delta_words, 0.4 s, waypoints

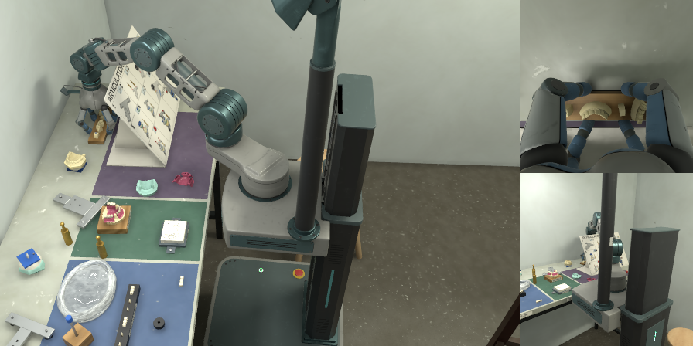R -524 1204 1449, 0 100 0, 73 0 69, 72, tips 0 -47 157, 47 0 157, 0 45 157, -44 0 157. Base. Camera 1221, 1 70 71, 100 -2 0

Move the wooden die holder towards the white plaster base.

R left 1 up 22 near 1 close 15t500519495i465500487m500466487r532500488 B500500500
